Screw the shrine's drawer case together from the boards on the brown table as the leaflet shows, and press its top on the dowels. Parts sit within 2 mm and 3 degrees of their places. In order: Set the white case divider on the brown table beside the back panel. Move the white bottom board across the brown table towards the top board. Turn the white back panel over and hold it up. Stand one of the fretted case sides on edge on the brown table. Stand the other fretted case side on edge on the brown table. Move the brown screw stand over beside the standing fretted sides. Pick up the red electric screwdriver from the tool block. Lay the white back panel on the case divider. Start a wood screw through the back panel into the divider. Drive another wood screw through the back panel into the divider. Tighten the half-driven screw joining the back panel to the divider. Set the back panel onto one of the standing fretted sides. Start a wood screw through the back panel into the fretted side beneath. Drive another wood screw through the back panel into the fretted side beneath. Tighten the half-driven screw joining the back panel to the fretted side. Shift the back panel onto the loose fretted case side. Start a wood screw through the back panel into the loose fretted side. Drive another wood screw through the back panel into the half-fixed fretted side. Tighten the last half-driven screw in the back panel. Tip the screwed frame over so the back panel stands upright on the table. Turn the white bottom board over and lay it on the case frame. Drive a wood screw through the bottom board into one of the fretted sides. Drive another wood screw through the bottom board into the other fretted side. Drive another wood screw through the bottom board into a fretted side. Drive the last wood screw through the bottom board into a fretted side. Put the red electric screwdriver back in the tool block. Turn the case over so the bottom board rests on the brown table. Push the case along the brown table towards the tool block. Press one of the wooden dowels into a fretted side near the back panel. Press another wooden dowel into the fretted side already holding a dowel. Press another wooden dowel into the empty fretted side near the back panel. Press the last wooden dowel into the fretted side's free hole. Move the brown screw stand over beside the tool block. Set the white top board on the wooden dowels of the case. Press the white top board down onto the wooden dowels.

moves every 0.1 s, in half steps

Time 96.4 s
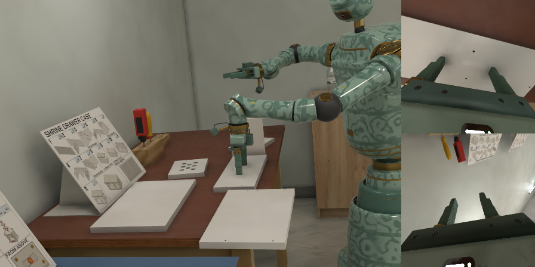C512 R523550761412500452548498413050e612540846 L525622648499600502522499597100e593571626

L550522485497500497500
L551522483
L551522483497498497500
L553522484
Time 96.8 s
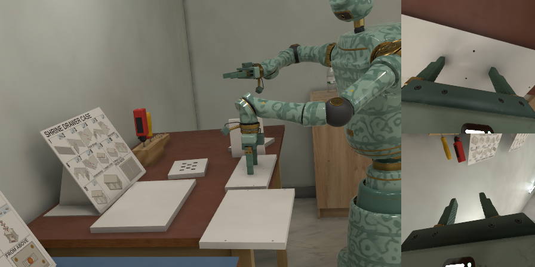C512 R523550761413500452548498413050e612540846 L534622646499600501521499598100e600574616

L553522484
L553522484497500497500
L550522485
L543522487
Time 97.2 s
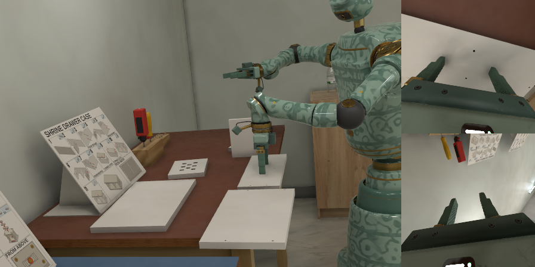C512 R523550761413500452548498413050e612540846 L543622643499600501520499598100e606575608

L533522489497500497500
L522522493
L514522493
hold
hold
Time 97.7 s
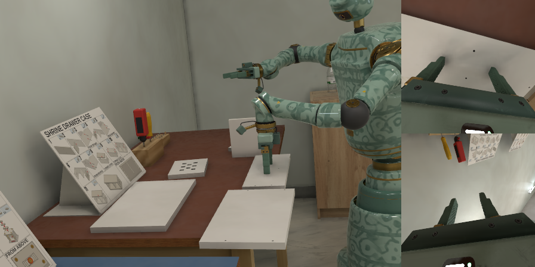C512 R523550761412500452548498412050e612540846 L546622643499600501520499598100e609575606

L510522495
L512522495
L515522495
L515522495
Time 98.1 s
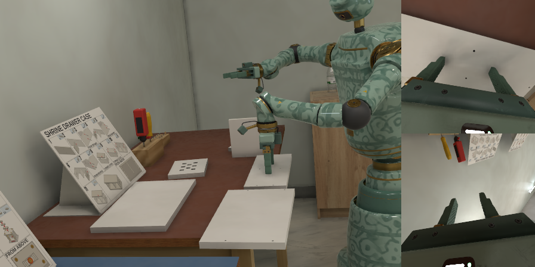C512 R523550761412500452548498413050e612540846 L547622642499600501520499598100e610575605

L510522495
hold
hold
L505498497
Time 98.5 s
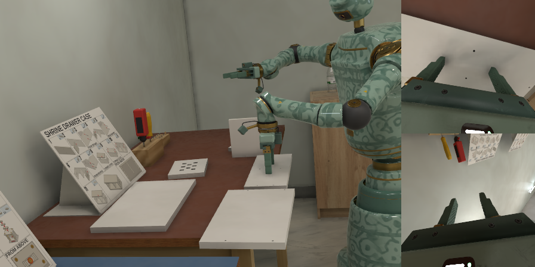C512 R523550761412500452548498412050e612540846 L547622642499600501520499598100e610575605

L508492496497502497500
L505470497497512503500
L506448500496528507500
L504440501495552512500
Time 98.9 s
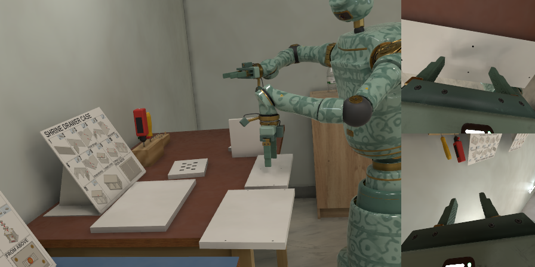C512 R523550761412500452548498413050e612540846 L548614642496600499534502594100e610572602

L505450504494574516500
L506458502493586520500e523510485
L507460504495590522500e527518486
L508460506493590520500e527516486
